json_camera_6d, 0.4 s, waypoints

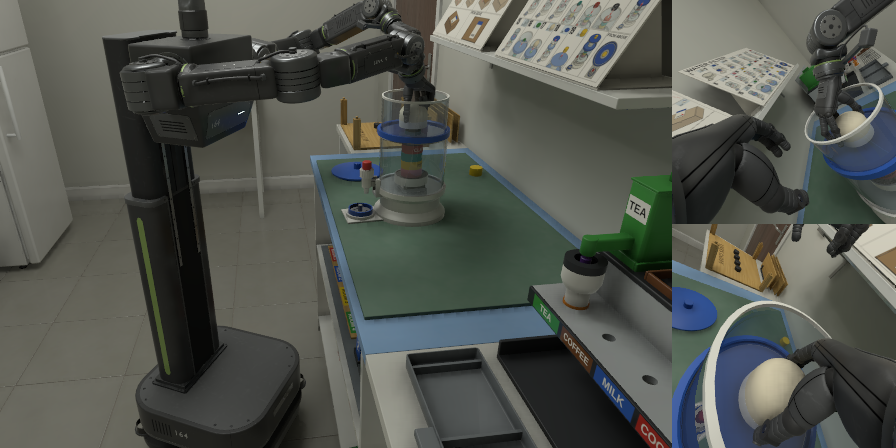R 200 -280 1319, 0 91 42, 56 -35 75, 74, tips 12 -2 105, 19 87 105, 6 82 105, -8 34 54, -18 33 49. L 203 -454 1425, 23 97 13, -55 2 83, 48, tips 13 -9 104, 20 -69 105, 5 -70 105, -9 -34 56, -18 -33 50. Base. Camera 603, -1 -90 -43
{"right": {"position": [0.200, -0.280, 1.319], "rotation": [-0.827, -0.235, 0.511, 0.562, -0.351, 0.749], "gripper": 0.074, "thumb": [0.012, -0.002, 0.105], "index": [0.019, 0.087, 0.105], "middle": [0.006, 0.082, 0.105], "ring": [-0.008, 0.034, 0.054], "little": [-0.018, 0.033, 0.049]}, "left": {"position": [0.203, -0.454, 1.425], "rotation": [-0.801, 0.262, -0.539, -0.554, 0.017, 0.832], "gripper": 0.048, "thumb": [0.013, -0.009, 0.104], "index": [0.020, -0.069, 0.105], "middle": [0.005, -0.070, 0.105], "ring": [-0.009, -0.034, 0.056], "little": [-0.018, -0.033, 0.050]}, "base": [0.000, 0.000, 0.000]}

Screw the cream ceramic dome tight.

{"right": {"position": [0.201, -0.281, 1.320], "rotation": [-0.768, -0.267, 0.582, 0.640, -0.341, 0.688], "gripper": 0.064, "thumb": [0.013, 0.007, 0.106], "index": [0.020, 0.083, 0.106], "middle": [0.005, 0.077, 0.105], "ring": [-0.008, 0.034, 0.053], "little": [-0.018, 0.033, 0.049]}, "left": {"position": [0.203, -0.454, 1.425], "rotation": [-0.801, 0.263, -0.538, -0.554, 0.016, 0.832], "gripper": 0.048, "thumb": [0.013, -0.009, 0.104], "index": [0.020, -0.069, 0.105], "middle": [0.005, -0.070, 0.105], "ring": [-0.009, -0.034, 0.056], "little": [-0.018, -0.033, 0.050]}, "base": [0.000, 0.000, 0.000]}
